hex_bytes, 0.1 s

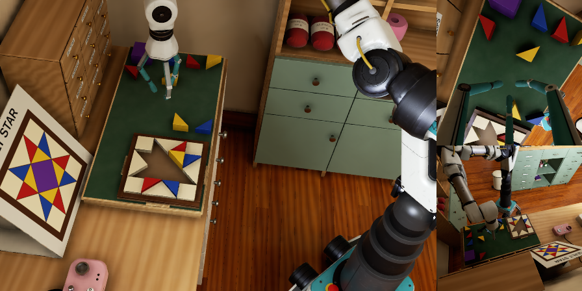R -88 1073 1027, 0 100 -1, 98 0 -18, 33, tips 0 -23 200, 20 11 199, -20 12 199. Base. Camera 1165, 5 79 61, 100 -6 0

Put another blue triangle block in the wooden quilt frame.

94F7C88017FE7F9872CF4800800800800800800800800800800800800
